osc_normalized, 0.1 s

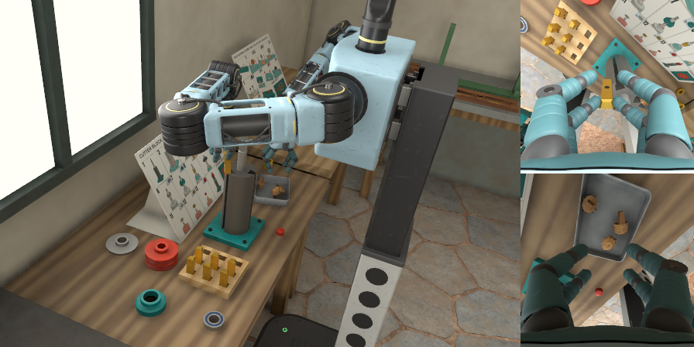R 295 -247 131, 0 0 -100, -81 -59 0, 44, tips 19 -30 131, 19 30 131, -19 30 131, -19 -30 131. L 372 62 310, -2 -2 -100, 63 -78 0, 23, tips 19 20 131, 19 -20 131, -19 -15 130, -19 14 129. Base. Camera -80 1073 954, 26 -80 -53, -92 -37 11

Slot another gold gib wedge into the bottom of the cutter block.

[0.000, 0.000, 0.000, 0.000, 0.000, 0.000, 0.21, 0.000, 0.000, 0.000, 0.000, 0.000, 0.000, 0.000, 0.000, 0.000, 0.000, 0.000, 0.000, -0.004, -0.031, -0.015, -0.005, 0.005, 0.099, 0.59, 0.000, 0.000, 0.000, 0.000, 0.000, 0.000, 0.000, 0.000, 0.000, 0.000, 0.000, 0.000, 0.000, 0.000, 0.000]
